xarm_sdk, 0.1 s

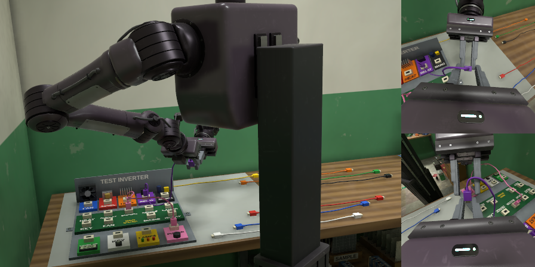R 356 -158 1010, -38 82 -42, 91 42 0, 17. L 347 -137 1032, 30 -72 -63, -92 -39 0, 34. Base. Camera -612 840 1442, 66 -71 -23, -74 -67 -5
right.set_servo_cartesian([356.0, -157.9, 1010.3, 179.5, -65.0, 115.3])
right.set_gripper_position(129)
left.set_servo_cartesian([346.5, -137.2, 1032.2, 179.7, -51.0, -66.7])
left.set_gripper_position(260)
base.move(0.0, 0.0, 0.0)

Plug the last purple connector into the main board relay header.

right.set_servo_cartesian([355.8, -157.8, 1010.4, 179.4, -64.9, 115.4])
right.set_gripper_position(0)
left.set_servo_cartesian([346.6, -136.9, 1032.1, 179.7, -50.9, -66.7])
left.set_gripper_position(0)
